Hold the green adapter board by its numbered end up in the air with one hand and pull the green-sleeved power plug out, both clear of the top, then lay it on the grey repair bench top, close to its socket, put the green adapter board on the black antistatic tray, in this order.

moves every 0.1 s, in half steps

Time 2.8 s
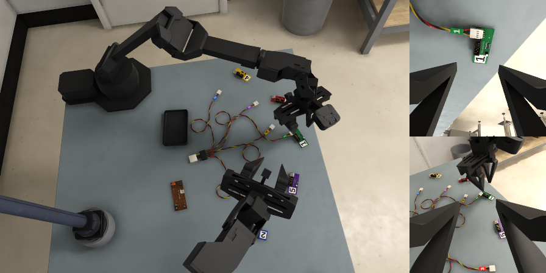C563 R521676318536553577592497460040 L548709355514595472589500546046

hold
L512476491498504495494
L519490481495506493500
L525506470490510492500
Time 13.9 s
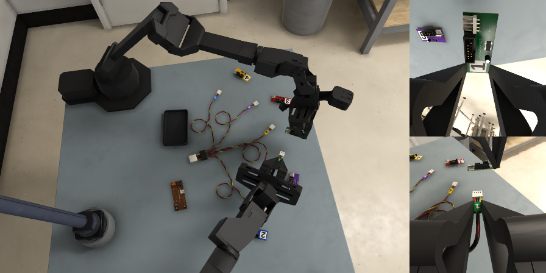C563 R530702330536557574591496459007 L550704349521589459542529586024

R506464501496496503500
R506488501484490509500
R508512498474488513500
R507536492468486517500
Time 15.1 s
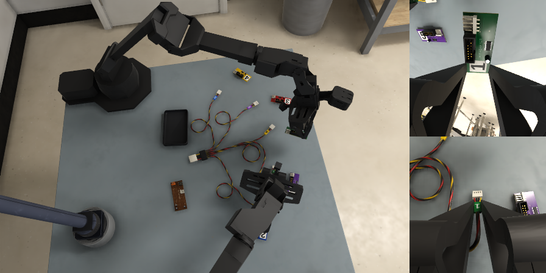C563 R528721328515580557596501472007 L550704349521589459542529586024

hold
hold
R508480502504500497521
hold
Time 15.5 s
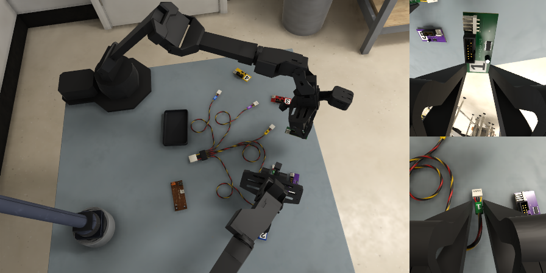C563 R528721328515581557596501472016 L550704349521589459542529586024

hold
hold
hold
hold
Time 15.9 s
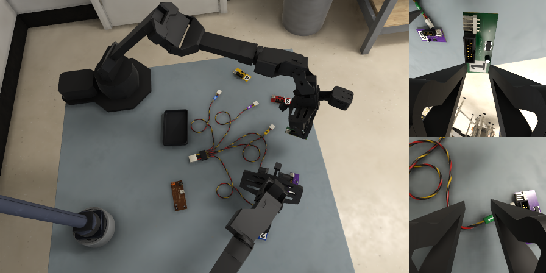C563 R528722328515581557596501472028 L550704349521589459542529586024

hold
hold
hold
hold
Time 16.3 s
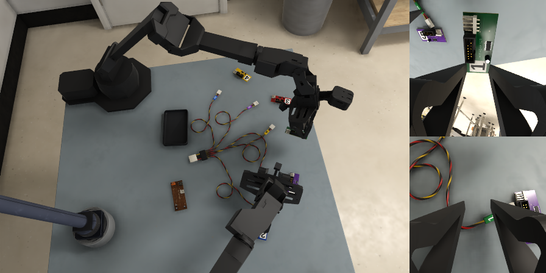C563 R528722328515581557596501472028 L550704349521589459542529586024

R503430495507500495500 L494448494500512488500
R496386486 L475442496501524485500
R481346469503500495500 L440438501504534484500
R470316454496500495500 L407436504505540482500
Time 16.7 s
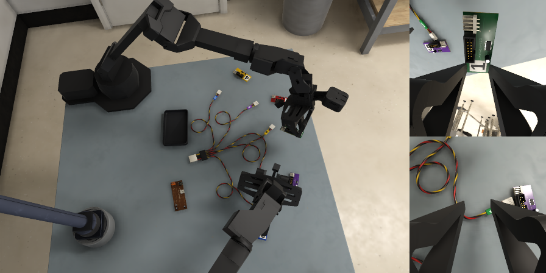C563 R525714324514582555596501473028 L544703350519590459554525581024

R458330436487502500500 L378444506505540482500
R449350427481500501500 L362454507505538482500
R444372424480500503500 L352462508504534484500
R444388424481498501500 L350468512503532486500
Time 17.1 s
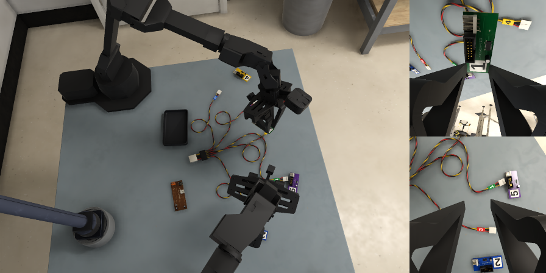C563 R518698312512589544596501472028 L523701353515590460571518568024

R446408427483500502500 L352474513503530486500
R454426434486500501500 L353480515503528486500
R466440454491500500500 L353486518505528487500
L352490517505530487500
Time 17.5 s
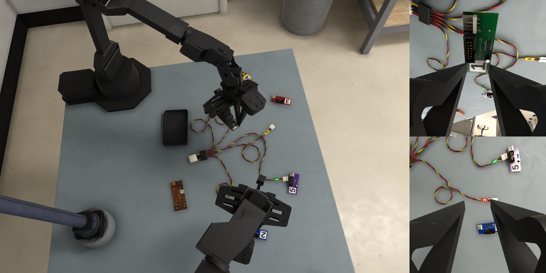C563 R512693302509594534596501472028 L499701356513591461582513556024

L352496517504530489500
L350500516504532489500
L354506513507534488500
L361510513507536488500
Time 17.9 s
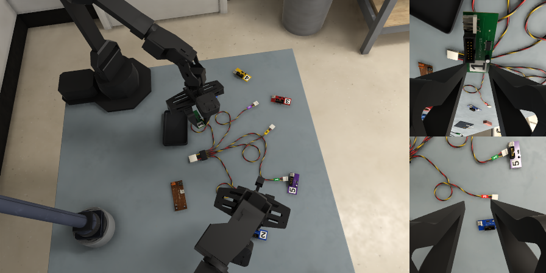C563 R511693301509594533596501472028 L478703358510592462590508544024

R495456504 L380518512507536488500
L403522511507536488500
L433528509506532489500
L458528507507528492500
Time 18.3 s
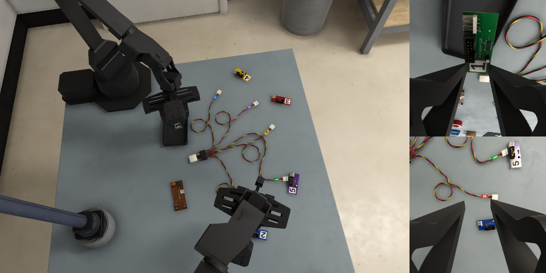C563 R511693301509594533596501472028 L460708360507594465597502523024

L477520504503518495500
hold
hold
hold
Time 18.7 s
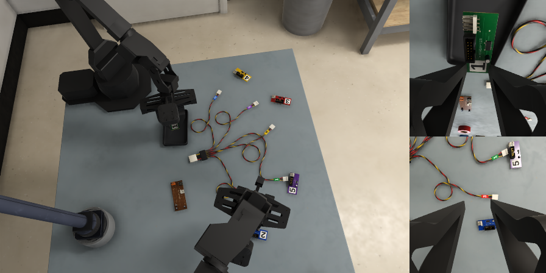C563 R511693301509594533596501472028 L458710361506594466598500518024

L495520497498494499500
L492542498496486500500
L491556500
L494554499498492499500
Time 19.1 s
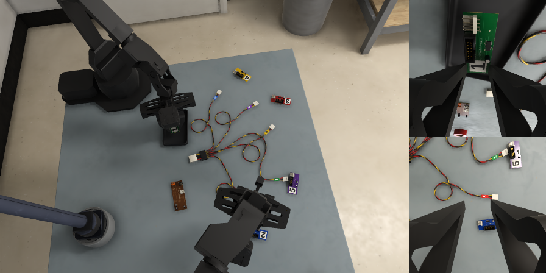C563 R511693301509594533596501472028 L457716361508594466597501523024

L496542498
L499530497
L499516497
hold
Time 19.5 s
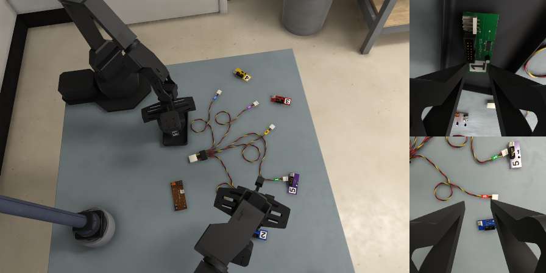C563 R511693301509594533596501472028 L457721361508594466597500524024

hold
hold
L498502499500500500510
L498502499500500500507
hold
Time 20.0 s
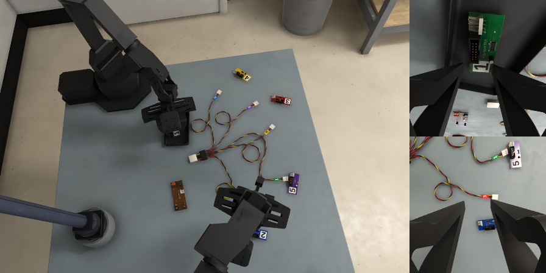C563 R511693301509594533596501472028 L457721361509594466597500524032

hold
L501482498498500499500
L509448496497500496500
L513408498496498495511
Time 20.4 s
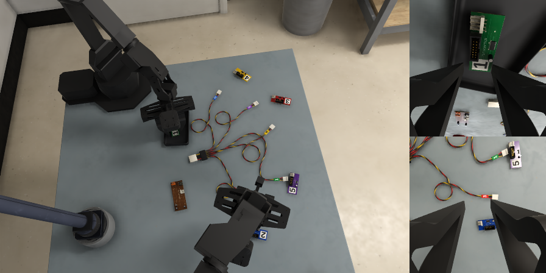C563 R511693301509594533596501472028 L456719362507594466597501524031

L516376500
L511368508
L506374515
L505398516
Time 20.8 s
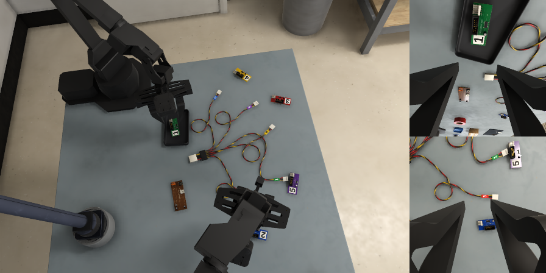C563 R511693301509594533596501472028 L457701363508593465597500525042

L506430510
hold
hold
hold
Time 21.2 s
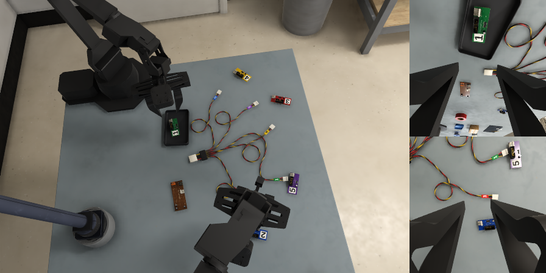C563 R511693301509594533596501472028 L456697365508594466597500524042

hold
hold
hold
hold
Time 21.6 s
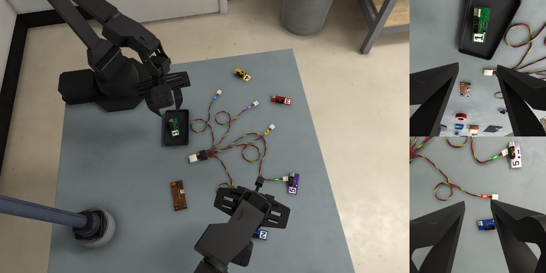C563 R511693301509594533596501472028 L456697365508594466597500524042

hold
hold
hold
hold
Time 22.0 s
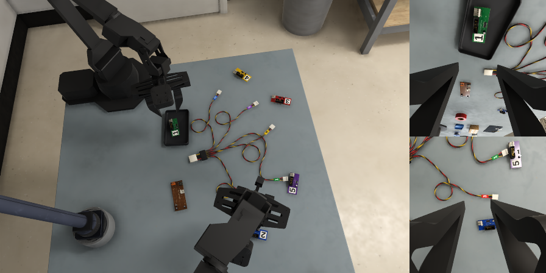C563 R511693301509594533596501472028 L456697365508594466597500524042

done
